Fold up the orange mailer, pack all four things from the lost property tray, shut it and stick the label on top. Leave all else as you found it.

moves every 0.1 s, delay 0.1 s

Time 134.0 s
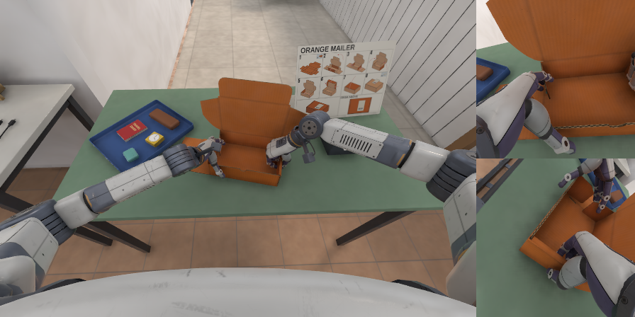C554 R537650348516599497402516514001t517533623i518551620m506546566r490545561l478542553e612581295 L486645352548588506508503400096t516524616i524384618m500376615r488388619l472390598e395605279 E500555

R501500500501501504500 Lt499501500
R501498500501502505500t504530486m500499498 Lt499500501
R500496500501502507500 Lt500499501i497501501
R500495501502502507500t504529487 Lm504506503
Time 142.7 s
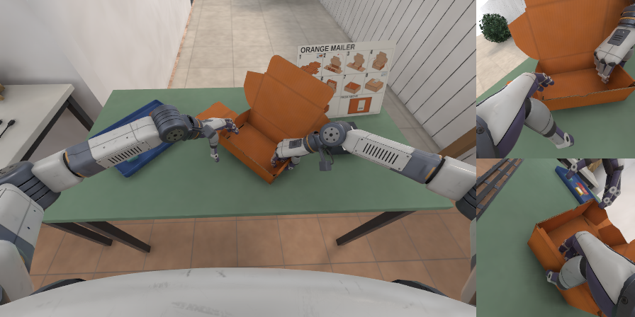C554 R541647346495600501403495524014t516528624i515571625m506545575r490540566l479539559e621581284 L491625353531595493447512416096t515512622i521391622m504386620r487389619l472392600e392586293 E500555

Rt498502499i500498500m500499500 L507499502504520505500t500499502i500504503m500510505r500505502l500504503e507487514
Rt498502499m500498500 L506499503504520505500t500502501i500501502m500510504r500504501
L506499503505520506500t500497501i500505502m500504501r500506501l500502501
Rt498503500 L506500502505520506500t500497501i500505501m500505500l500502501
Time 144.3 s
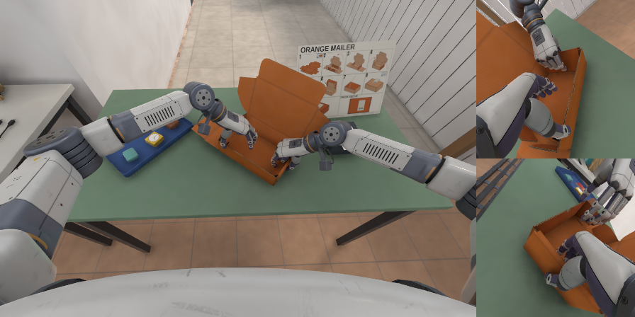C554 R541647346495600501403495524018t515523625i515570625m507543574r490540566l479539559e621581285 L501634357500600500400500498075t516496624i521402626m504409625r488407622l472406607e414583309 E500555

Ri501500500 L503543502t499506500i500503499m500498500
Rm500499500 L501534501i500501498l501502501
L500527500i500502499
Ri499499500 L500521500
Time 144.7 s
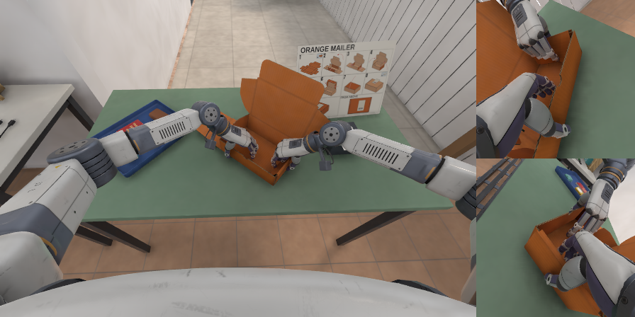C554 R541647346495600501403495524020t515522625i515571625m506544574r490540566l479539559e621581285 L502649358500600500400500498076t515498625i521405625m504408625r488407622l473407607e418590307 E500555

Rt497506499 L500518500t500501500
R500501500m500498500 L499514500
Rt497507499
Rt497508499 Li500501501m499499502
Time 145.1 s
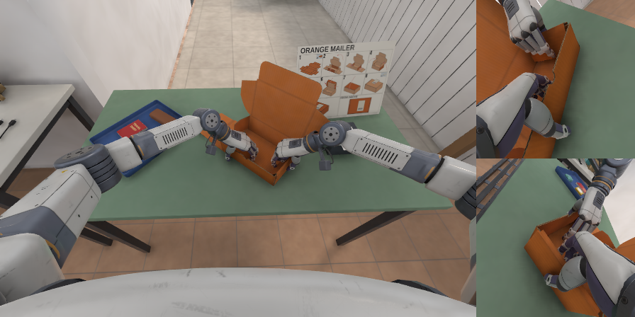C554 R541647347495600501403495524021t515521625i515571626m506544574r490540566l479539559e621582286 L503652359503600501400503498076t515499625i521407625m505409624r488407622l473408608e419592307 E500555

hold
Rt497509498m501498500 Lt500499500m499498502
R500501501500503500500t497508498 L499512500499500506500m498497502
R500501501500509499500 L500510500499500512500
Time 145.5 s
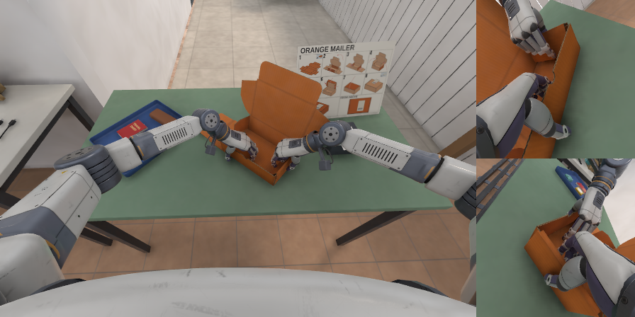C554 R541647346496600501403496525021t515521625i515570626m506544574r490540566l479539559e621581286 L503652359503600501400503498076t515499624i521408626m505409625r488407622l473408608e419592307 E500555

R500501502499514498500i500501499e504493499 L500509500499500515500i501500500
R500501502499517497500i500501500 L499510500m498496502
R499501502499518497500t499506498i500502500
R499501502499518497500 Li501500500
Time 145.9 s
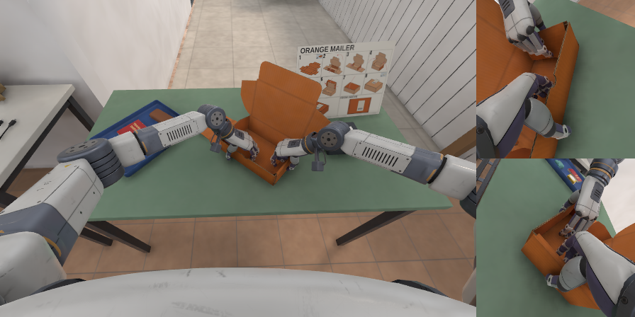C554 R541647347500600499410500544020t512522624i515571625m507544574r490540566l479539559e622579286 L503651359494600501400494498076t515499624i521408626m505409625r487407622l473408608e421589310 E500555

R499501502498517497500t501504499i500502500m500498500 Lm498496502
R499501502498517497500 Lt500499500m498495502
R498505503497514495500t502502500i500502500m499499500
R498511503495508493500t503502500m499499499
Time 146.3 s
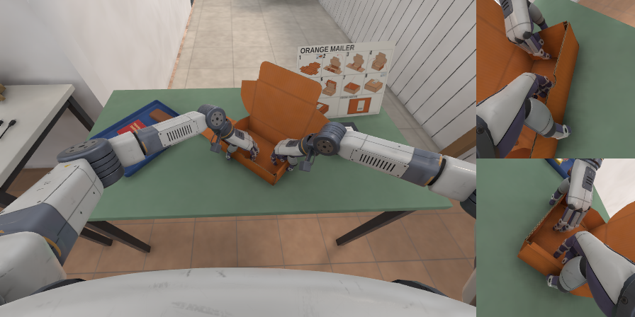C554 R540647347505600496422506562021t512522624i515573625m506542575r490540566l479539559e621580286 L503651359494600501400494498075t515499624i521408625m505409625r487407622l473408608e421589310 E500555

R498514502494503493500t503503500i500497500m500501499 Lm497494502
R500511502t503508499i501492499m500501499r500500498l500500499 Lt499499500
R502507501t502515497i502485497m500500498r500500497l501500497
Rt503525493i503478493m500500497r500500497
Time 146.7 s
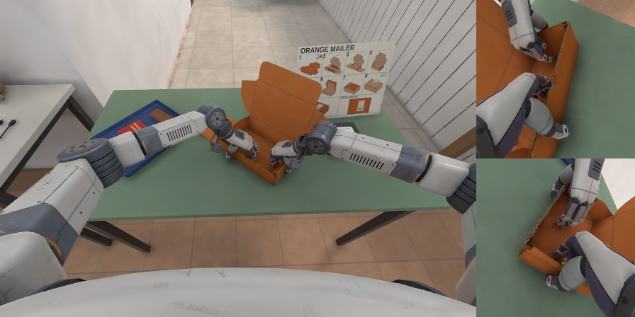C554 R540650347511599491424514563016t514523624i516566624m506543573r490541565l479539558e619581289 L504651359494600501400494498075t515498624i521407625m504409625r487407622l473408608e421589310 E500555

R503503500t503525493m500500497r500500497l501501497 Li502500500
Rt503530489i502483493m500500497r500500497 Lm497493502
R502503501i502487495m500500497r500500497l500500498
R502502501t504531488i503485494m500500497r500500497l500500498 Li501501500
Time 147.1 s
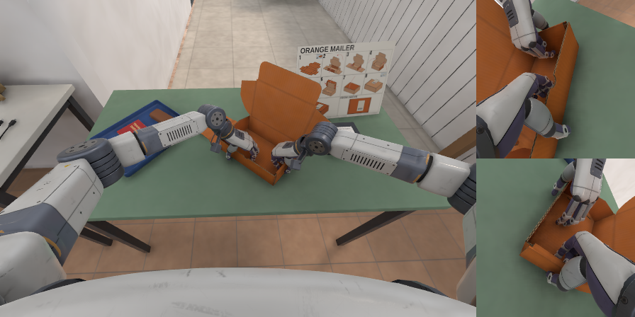C554 R541650346512599490424515563006t515528623i517555621m506543569r490542563l479540555e619581289 L503651359494600501400494498075t515498624i522407625m504409625r488407622l473408608e421589310 E500555

R502502500501501501500t504531489m500500497r500500497l500500498 Lt499500500i500501500
R502502500m500500497r500500497l500501498 Lm497492502
R503502499r500500497l500501498
Rm500500497r500500497l500501498
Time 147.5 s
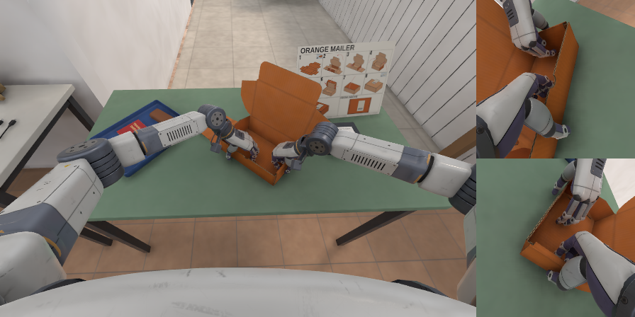C554 R542650346512599490424516563003t515530623i519553621m506545567r490544562l479541554e619581289 L504651359494600501400494499075t514498624i522407625m504408625r488407622l473408608e421589310 E500555

Rr500500497 Li499501500
R502502500m500500497r500500498l500501498 Lt501500500
R502501500m500500497r500500498 L497513500498499505500m498493502
R502498500503501503500i500489495
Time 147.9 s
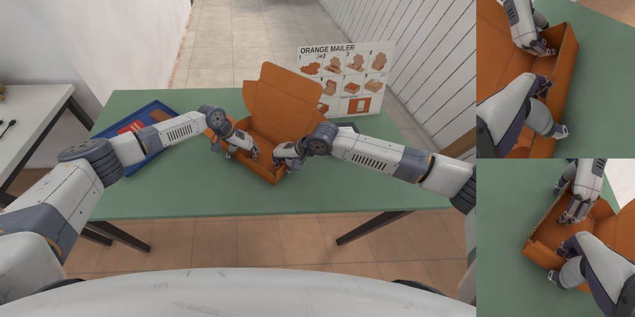C554 R542650345512599490424516562003t515531623i519552621m506546566r490545560l478542552e620581288 L504651359494600501400494498076t515498624i521408625m503407625r487407622l473408608e421589310 E500555

R502497500504501505500 Li500501500m499493502
R502495501504502505500t504528488 Lm499494502
R502495502504502505500
Ri501490495 Lm499497502
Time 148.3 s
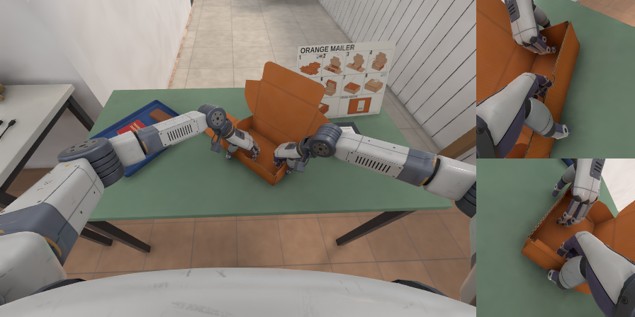C554 R542649345509599492423512563004t516530623i518552621m506547565r490546560l478543552e621580286 L504651359494600501400494498077t515498624i521408625m504404625r487407622l473408608e421589309 E500555

hold
Lm499499503
Rt504530487i501491496 Lm499500503
hold
Ri501492496 Lm499501503
hold
R501499502501503501500 Li500499500m499502502
R502503501500504500500 L496513499m499502502
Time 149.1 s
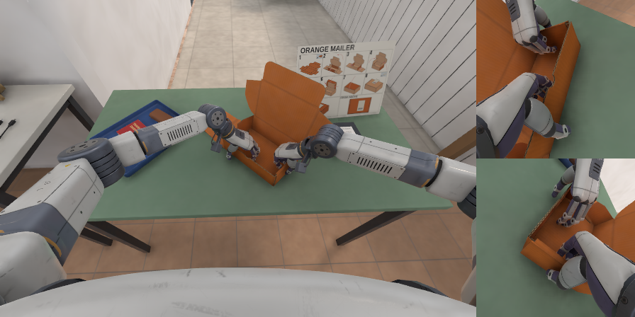C554 R542650345509599492423512563004t516530623i518551621m506546565r490546559l478543551e621580286 L504651359494600501400494498077t515498624i521408625m504405625r488407622l473408608e421589309 E500555

R503507500500506499500 Lm499503502
R503510500499506498500r500499499
R502512500495505495500i501493497 Lm500504502
R501513501492503493500i501494497m500499499 Lm500505502
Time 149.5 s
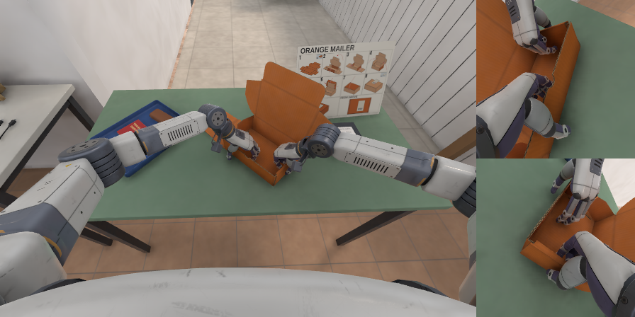C554 R543650345514598488427518566001t516532623i518550620m506546563r490546558l478543551e619581289 L504651359494600501400494498077t515498624i521408625m503405625r488407622l473408608e422589310 E500555

R501511502494502495500r500499499
R501509502t503524490i502490495 Lm501506502
R501506501501501501500t502523491r500499499
R501505501502501502500t502521492i501492497 Lm501506502
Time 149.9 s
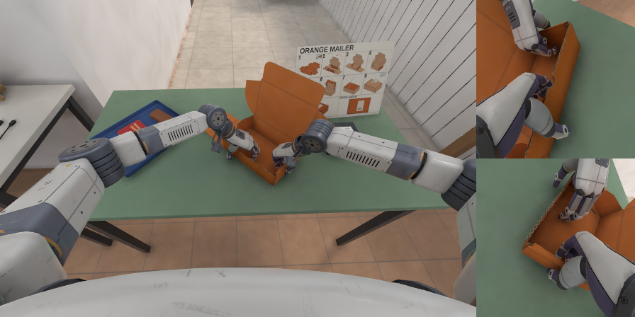C554 R543651345518597484429524566000t516533622i519551620m506545563r490545558l478542551e617581291 L504651359494600501400494498077t515498624i521408625m503405625r488407622l473408608e421589310 E500555

R501504501502500503500t501515495i499498500r500499499
R501501501t501510498i500501501 Lm501507502
R502494500502500503500t500504499i501500500r500500499
R503485500504501504500t499499501i497512505m500496509r501494507l501497509e511490492
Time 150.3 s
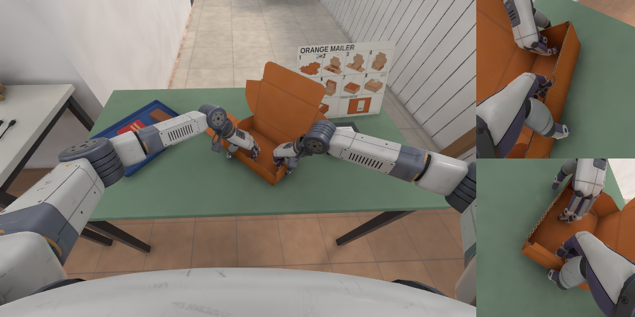C554 R543650344516598485428522566003t516531623i519552621m506546563r490545558l478542551e618581289 L504651359494600501400494498076t515498624i521408625m504406625r488407622l473408608e422589309 E500555

R504478498507501508500t500501501i496515505m500498512r500495509 Lm500508502
R506475497510501510500t500508499i497505501m500499508r500497505l500498506
R507483495510501511500t501518495i501487495m500501499r500500497l500500499
R506493496509501509500t502524492i504474490m500500497r500500497 Lm500509501
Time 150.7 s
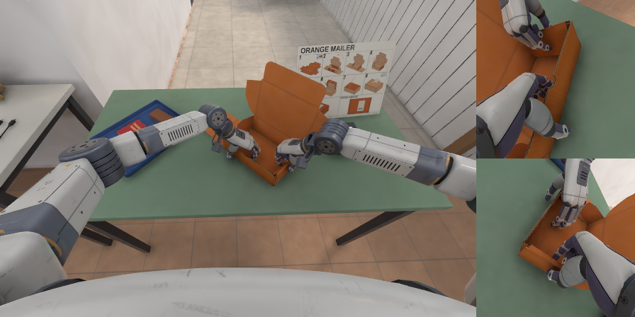C554 R543642344505600496427507568005t515534624i515563625m506545574r490541565l479539559e625577283 L504651359494600501400494498076t515498624i521407625m504406625r488407622l473408608e422589310 E500555

R505500498507500507500t503527489i506471487m500500497r500500497l501500497
R504502499506500506500t503524489m500500497r500500497l501501498
R503502499t502524489i505476488m500500497l501501498 Lm500508502
R502504500m500500497r500500497l500500498
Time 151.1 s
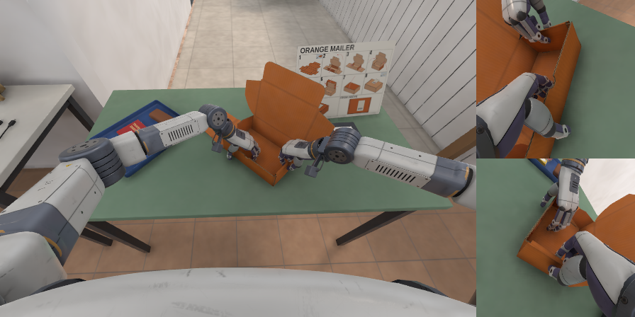C554 R544642343497600503427496568000t516539622i516557623m506545570r490541562l479540556e628577278 L504651359494600501400494498076t515498624i521407625m504407625r488407622l473408608e422589309 E500555

R501507500500500501500m500500497l500500498 Lm500509502
R501511500i505474487m500500497r500501497l500500498
R502514500
R502517500m500500497r500501497l500501498 Lm501510501
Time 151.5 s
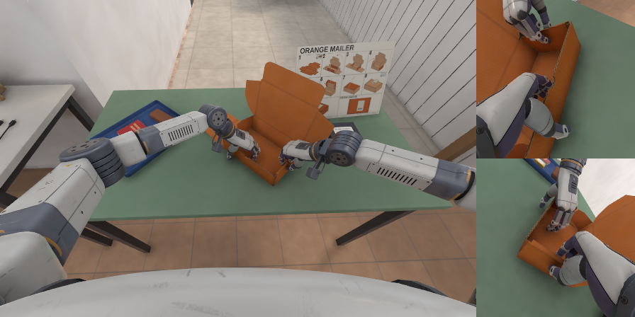C554 R544642344496600505427494568000t515540622i516558623m506545566r490541559l479540553e628578278 L504651359494600501400494498076t515498624i521407625m503406625r487407622l473408608e422589310 E500555

R502518500t503524488i504476488
hold
Ri504476489m500500499r500501499l500501499
Lm501510502
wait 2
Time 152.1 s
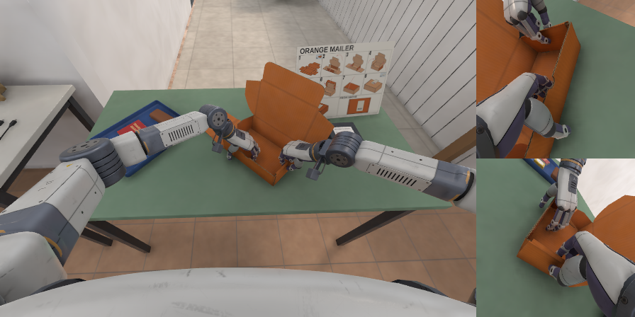C554 R544643344495600505427493568000t515540622i516558623m506545563r490543556l478542551e628578278 L504651359494600502400494498076t515498624i521407625m503408625r488407622l473408608e422589311 E500555

R501517500
R501518500t503522490i504478490 Lm502510501
R501519499t503521491i504479491
hold
Rt502520492i503481492
Rt502515494i503485494 Lm502509501
